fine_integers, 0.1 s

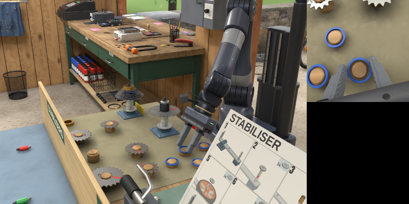R 460 221 911, 55 5 -84, 10 -100 1, 41. Base. Camera 987 1044 1457, -42 -83 -37, -89 45 -1
45950,22059,91124,-29892,-1504,-8924,4126,0,0,0

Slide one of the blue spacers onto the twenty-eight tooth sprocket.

45922,21960,93664,-29871,-1492,-8937,2251,5,4,3
